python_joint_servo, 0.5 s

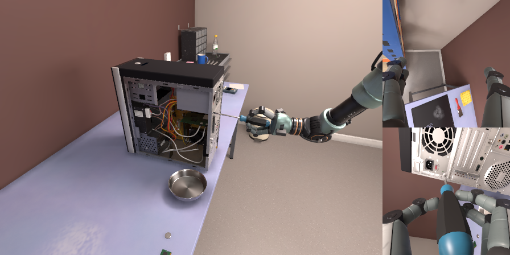R joints -60 66 61 -129 -76 12, 275 -676 280, 100 7 -1, 2 -28 -96, 16, tips 0 -17 129, 12 21 130, -12 11 128. L joints 28 102 100 -108 88 -1, 461 638 677, 47 49 -73, 88 -20 43, 126, tips 0 75 145, 12 -74 147, -12 -74 147. Torso joints 937. Camera 250 -22 631, 29 -80 -52, -94 -34 1
right.servo_j([-1.045, 1.151, 1.070, -2.250, -1.327, 0.203])
right.gripper.move(0.016)
right.move_thumb(0.000, -0.017, 0.129)
right.move_index(0.012, 0.021, 0.130)
right.move_middle(-0.012, 0.011, 0.128)
left.servo_j([0.481, 1.773, 1.753, -1.890, 1.544, -0.017])
left.gripper.move(0.126)
left.move_thumb(0.000, 0.075, 0.145)
left.move_index(0.012, -0.074, 0.147)
left.move_middle(-0.012, -0.074, 0.147)
torso.move(0.937)

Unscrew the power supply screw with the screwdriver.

right.servo_j([-1.041, 1.147, 1.092, -2.197, -1.317, 0.168])
right.gripper.move(0.031)
right.move_thumb(0.000, -0.021, 0.130)
right.move_index(0.012, 0.028, 0.130)
right.move_middle(-0.012, 0.024, 0.131)
left.servo_j([0.478, 1.776, 1.752, -1.888, 1.541, -0.016])
